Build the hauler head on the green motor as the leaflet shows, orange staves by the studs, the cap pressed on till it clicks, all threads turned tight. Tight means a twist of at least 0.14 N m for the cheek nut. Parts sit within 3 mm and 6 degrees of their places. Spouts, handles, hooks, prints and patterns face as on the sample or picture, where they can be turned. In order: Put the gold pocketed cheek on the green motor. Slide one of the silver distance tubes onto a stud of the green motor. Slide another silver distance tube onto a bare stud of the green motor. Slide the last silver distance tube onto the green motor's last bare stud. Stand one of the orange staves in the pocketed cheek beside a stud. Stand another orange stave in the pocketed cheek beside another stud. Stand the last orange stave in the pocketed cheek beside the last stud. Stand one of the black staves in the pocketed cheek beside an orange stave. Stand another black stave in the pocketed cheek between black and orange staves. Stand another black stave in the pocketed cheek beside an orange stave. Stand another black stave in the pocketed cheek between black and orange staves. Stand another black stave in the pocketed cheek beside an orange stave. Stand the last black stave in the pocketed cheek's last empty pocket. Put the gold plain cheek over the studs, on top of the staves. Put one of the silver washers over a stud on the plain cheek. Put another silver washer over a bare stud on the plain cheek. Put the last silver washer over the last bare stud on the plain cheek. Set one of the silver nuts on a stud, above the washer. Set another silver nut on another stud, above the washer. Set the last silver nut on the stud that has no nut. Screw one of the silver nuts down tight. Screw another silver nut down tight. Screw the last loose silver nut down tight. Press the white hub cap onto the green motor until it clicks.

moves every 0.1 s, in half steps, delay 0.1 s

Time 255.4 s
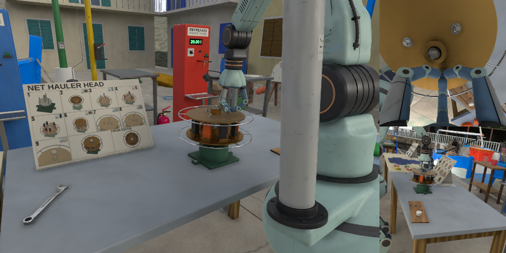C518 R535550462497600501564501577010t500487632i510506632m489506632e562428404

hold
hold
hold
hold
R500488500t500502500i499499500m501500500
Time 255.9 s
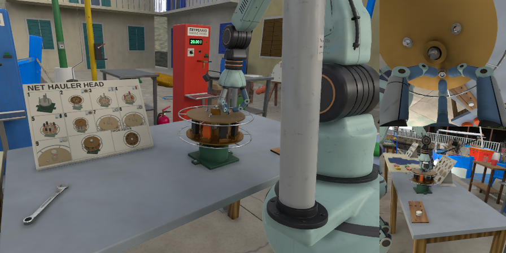C518 R535550462497600501564501577021t500481632i516510632m484509632e562428404

R500476500t500504499i496497498m504498498
R502478499t500501500i499499500m501500500
R504486500t500502499i497498498m503498498
R508488503499498498500t500500501i500500501m500500501
R519486505t500502499i497498499m503498499
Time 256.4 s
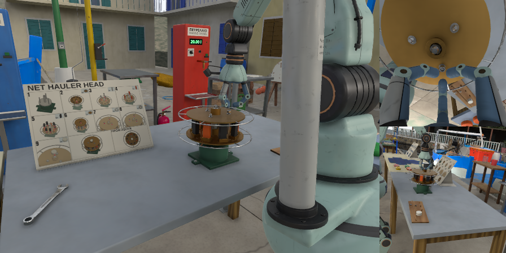C518 R536545462497600501564501577016t500484632i513508631m486508631e564427401

R546486511498498501500t500499501i501501502m499500502
R575490518497498499500i501501501
R593496524497498499500
R599502524499496498500
R603506524498496496500
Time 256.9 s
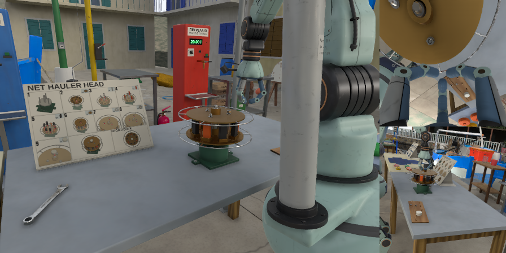C518 R554543466497600499562502579017t500484632i514508632m486508633e567427400

R603508524498496496500
R601510525498496496500
R599512524498496496500t500497500i502501500m498502500
R601520523498496496500
R596532522497496497500t500501500i500499500m500501500
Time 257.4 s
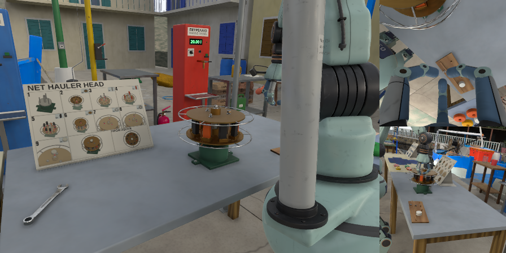C518 R582546473499600498559502581019t500482633i515509632m485509633e571428407

R589546521498496496500t500502500i499499500m501499500
R582562520498496496500
R570576516498496496500
R556586514498496496500
R539594510
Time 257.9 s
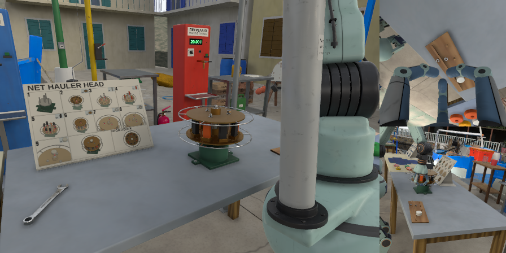C518 R604561478501600495556503583017t500483633i514508632m486508633e581436424

R528598505499496498500
R517584504499496498500
R507566501
R502546499501498497500
R500528500
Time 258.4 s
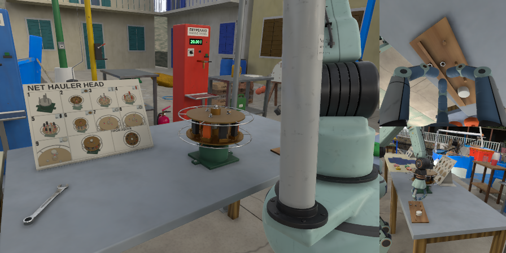C518 R609583480502600494554504584017t500483633i514508632m486508633e588448440

R500514500
hold
hold
hold
hold
R500506500497500499500
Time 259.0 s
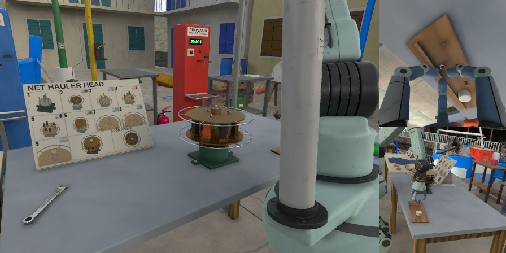C518 R609586480503600494553503585017t500483633i514508632m486508633e588451442

R500514500
R500524500494500496500
R500532500491500495500
R498528501492500497500
R500514500
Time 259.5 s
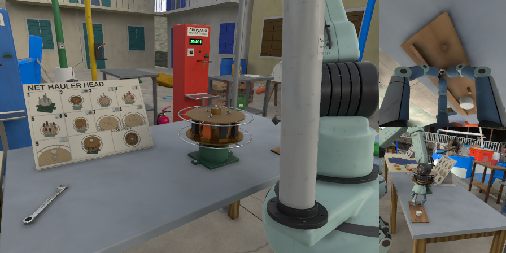C518 R609592480506599489553506584017t500483633i514508632m486508633e588455446

R499506498
hold
R500502500
hold
Rt500502499i497499498m503498498
Rt500503500i498499500m502499500
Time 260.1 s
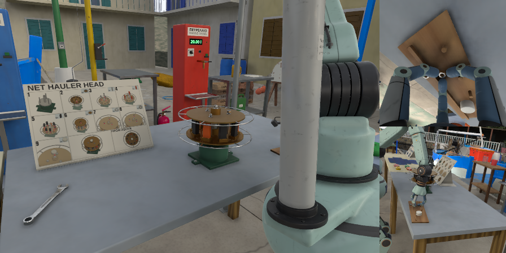C518 R609593480506599488553507584017t500483633i514508632m486508633e588457448

Rt500502499i498499499m503499499
Rt500499501i501500501m499501501
Rt500501499i498499499m502499499
Rt500499501i501500501m499500501
R498500505t500502499i498499499m503498499
R495500509t500504498i495498497m505497497
R494502511t500501501i500500501m500500501
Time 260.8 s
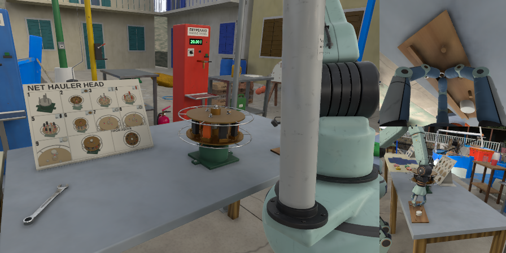C518 R609593480506599488553507584012t500485632i512507632m488507632e588457448

R494502511499500498500t500499501m498501501
R496502510i502501502
R495500509t500495501i505503501m495503501
R498496505t500496500i504502500
R499490503502500504500
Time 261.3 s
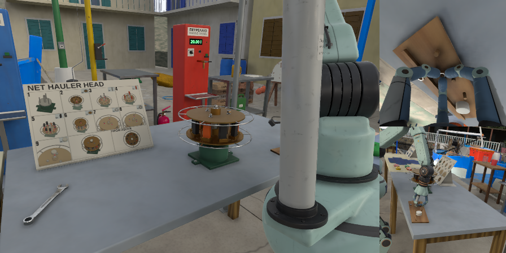C518 R608594483507599488553507584013t500485633i513507633m488507632e587458449

R500482496515500509500
R505480491524500511500
R506484493516500508500
hold
R500498500
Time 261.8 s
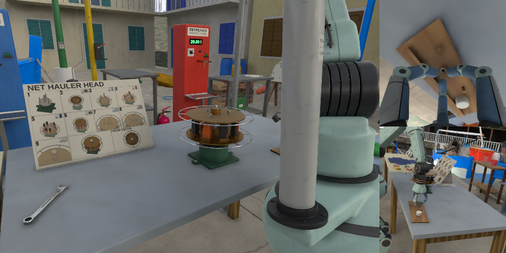C518 R608590482500600500553500585020t500482632i515509633m484509633e589452444

R500500500
hold
hold
R498510501t500499500
R498518501
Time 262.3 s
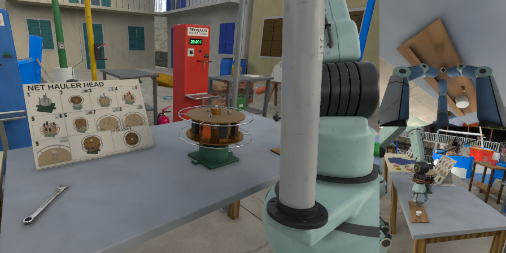C518 R608589482500600500553500585020t500482632i516509633m484509633e589452443

R499518503
R499514503
R500510500
R500506500
hold
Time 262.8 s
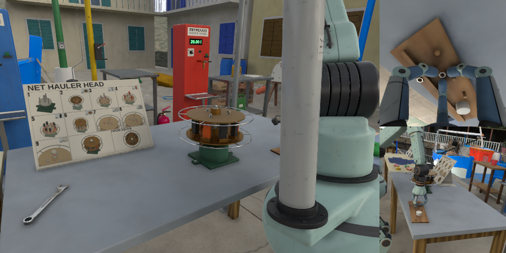C518 R608594483500600499553500585020t500481632i516509633m484509633e590455446

hold
Rt500505500i496498500m505497499
hold
Rt500505500i496498500m505497500
Rt500504500i495498500m504498500
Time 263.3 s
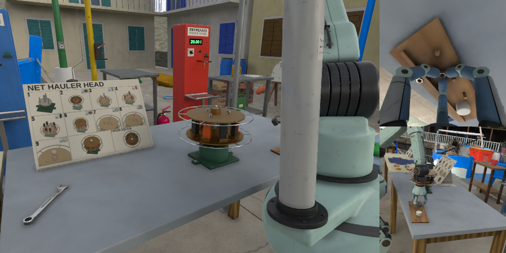C518 R608594483500600500553500585013t500486632i513507633m488507632e590455446

Rt500504500i496498500m504498500
Rt500499500i499499499m501499499
Rt500501498i497498497m504498497
Rt500502498i496497496m505497496
Rt500503498i496498497
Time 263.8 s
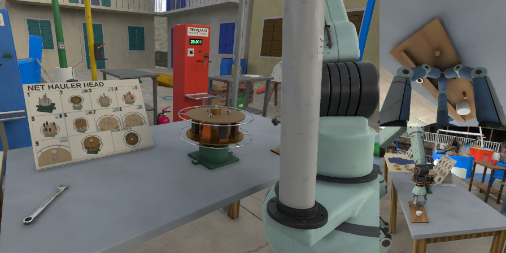C518 R608594483500600500553500585009t500487632i510506632m490506632e590455446

Ri496498498
Rt500504498
Ri495497497m505497497
Rt500505497i494497496m506496496
R500500500
R500488500
R500472500
R497452499502502499500
R493436499
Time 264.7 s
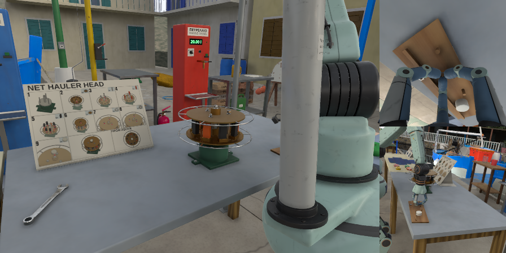C518 R608591483500600500553500585008t500487632i510506632m491505632e589453444

R482418499500502500500
R471408497499504503500
R455408495
R443414494500502500500
R432422494500504500500
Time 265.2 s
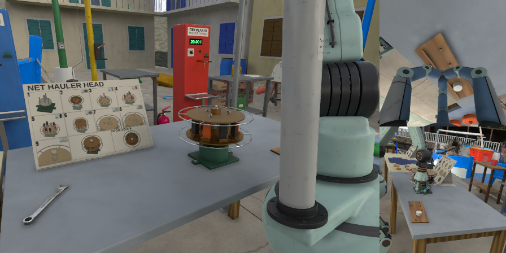C518 R601568482499600501555500583008t500487632i510506632m491505632e582440430

R425430492
R418440491498502501500
R411446490499504503500
R407454489
R402460489501504502500
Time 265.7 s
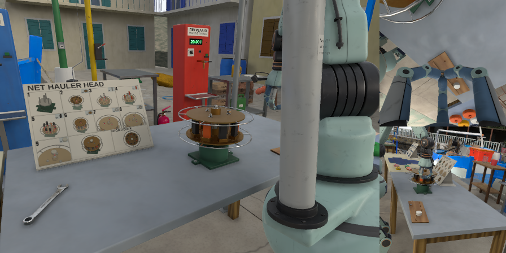C518 R580550479500600501558500582008t500487632i510506632m491506632e572431414

R400466490t500505497i494496496m506495495
R400470490499502503500
R398470491499504503500
R400472488
R400474488501502502500
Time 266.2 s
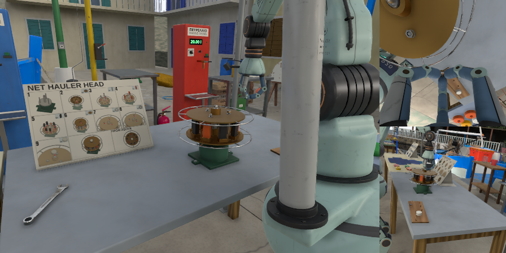C518 R552540475499600501560500580008t500487632i510506632m491505632e566428405

R400478490501504502500
R400488490
R405504490499502503500
R427520492499502503500
R449532493
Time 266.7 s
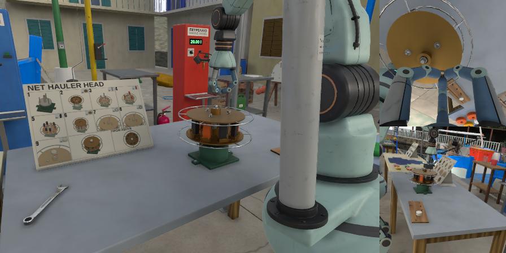C518 R525536472499600502563500578008t500487632i510506632m491505632e560429405

R471538497501502502500
R484540498
R493534499
R497524499
R500514500
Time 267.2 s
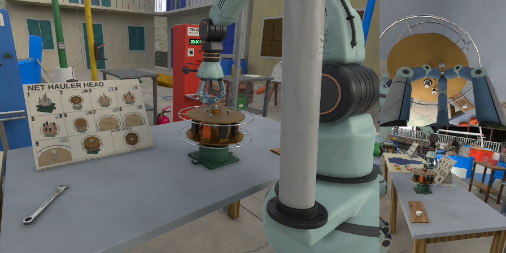C518 R517545471498600502564500577008t500487632i510506632m491505632e555432410

hold
hold
R500500500
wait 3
R500502500
R500506500497502499500
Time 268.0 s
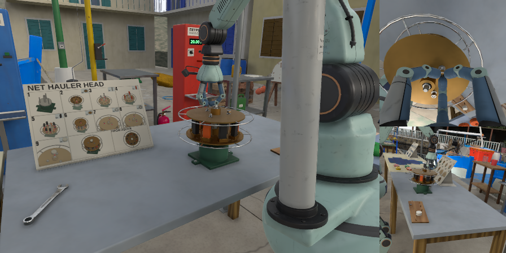C518 R517547471498600502564500577008t500487632i510506632m491505632e555433411

R498508501
R498510501499500498500
R500512500
R500512500
R500496500
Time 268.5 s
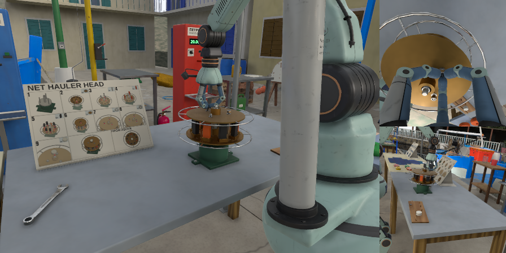C518 R517550471499600501564500577008t500487632i510506632m490505632e553434413

Ri495495496
hold
Rt500503499i495498498m505499498
Rm505499498
hold
R500498500t500503498i495498497m505498497
R500492500t500503502i497500502m502500503
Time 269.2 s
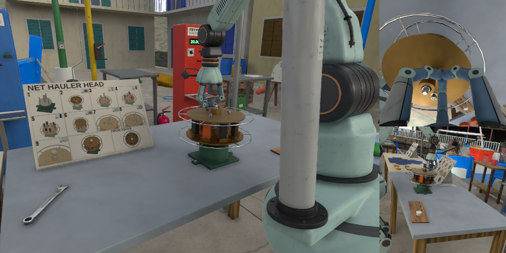C518 R517549471499600501564500577000t500491631i507503631m494502630e554433413

R500488500
Rt500504501i497499501
R500498500t500502498i497498498m503499498
Rt500504497i495497496m505497496
hold
Rm505497497
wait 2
R500488500t500503498i496498497m503498498
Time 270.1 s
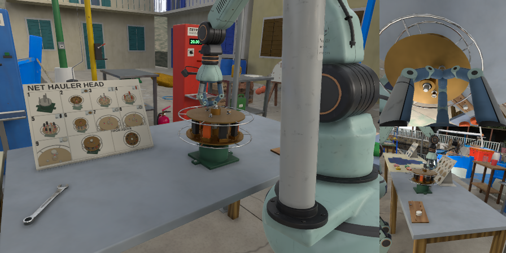C518 R517547471499600501564500577000t500492633i507504634m494503633e554433412

R502476499t500497498i502501498m498501498
R506468500t500490499i509505499m491505499
R513468501500502500500t500487501i512507500m488507500
R526468500t500490501
R543470499t500495500i505503500
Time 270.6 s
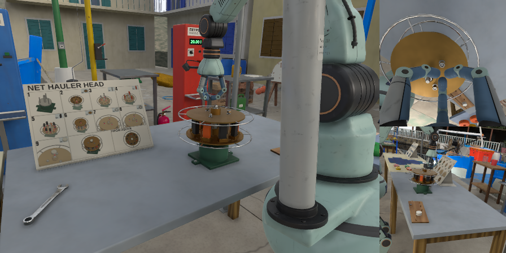C518 R518541471499600501564500577015t500484633i513507632m487507632e556431409

R569480499500502500500t500499499
R591492501
R600504499499504498500
R604512500499504498500
R604514500
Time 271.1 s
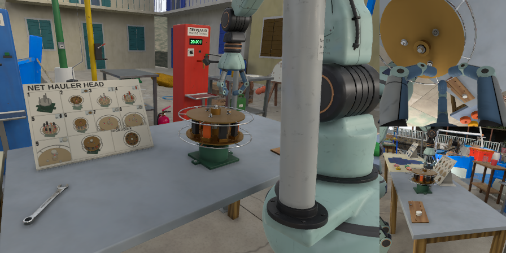C518 R538537471499600501566500575026t500479633i518510632m482510633e564427402

R604514500499502498500
R606516499499504498500
R604518500499504498500
R604522500
R601526499501502497500
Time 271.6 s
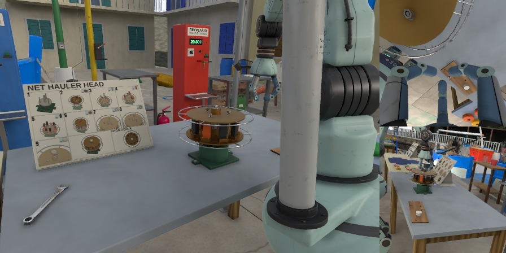C518 R567541471498600500568501573026t500479632i518510632m482510633e569427402

R597534498501504497500
R595544499499504498500
R591556501499504498500
R582566500
R571576498501502497500
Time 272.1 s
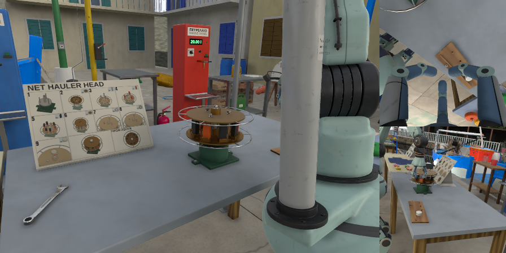C518 R594552471499600500570501571026t500479632i518510632m482510633e576430411

R561586500501504497500
R546594500
R534598499499502498500
R520584500499504498500
R509566501
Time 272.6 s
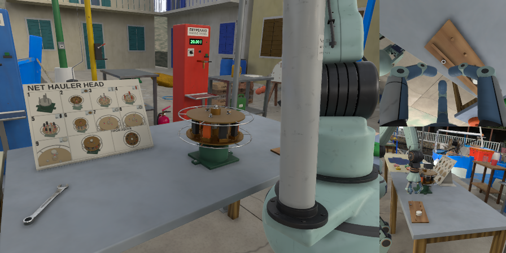C518 R609576471499600499572501569026t500479632i518510632m482510633e587440430

R504546498
R499528498
R500514500
R500504500
hold
